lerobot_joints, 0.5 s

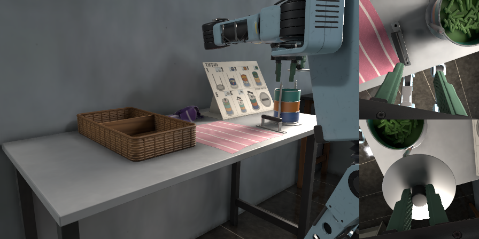R joints 125 32 -100 96 103 -88 -45, 494 -146 251, 0 -2 -100, 95 30 -1, 21. L joints 104 20 -81 117 89 -99 85, 359 33 206, 1 1 -100, -21 -98 -1, 45. Torso joints 469. Base. Camera -628 793 304, 93 -30 -22, -30 -95 0
{"right_j1.pos": 124.8, "right_j2.pos": 31.6, "right_j3.pos": -100.4, "right_j4.pos": 96.0, "right_j5.pos": 103.5, "right_j6.pos": -88.3, "right_j7.pos": -44.9, "right_grip.pos": 19, "left_j1.pos": 104.2, "left_j2.pos": 19.9, "left_j3.pos": -81.3, "left_j4.pos": 117.0, "left_j5.pos": 89.4, "left_j6.pos": -98.7, "left_j7.pos": 84.5, "left_grip.pos": 41, "t1.pos": 468.9, "forward.pos": 0.0, "left.pos": 0.0, "turn_left.pos": 0.0}

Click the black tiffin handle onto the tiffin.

{"right_j1.pos": 121.6, "right_j2.pos": 17.0, "right_j3.pos": -99.6, "right_j4.pos": 91.1, "right_j5.pos": 102.6, "right_j6.pos": -85.1, "right_j7.pos": -40.1, "right_grip.pos": 0, "left_j1.pos": 94.6, "left_j2.pos": 28.2, "left_j3.pos": -88.7, "left_j4.pos": 129.6, "left_j5.pos": 77.3, "left_j6.pos": -94.3, "left_j7.pos": 114.7, "left_grip.pos": 41, "t1.pos": 469.7, "forward.pos": 0.0, "left.pos": 0.2, "turn_left.pos": 0.0}
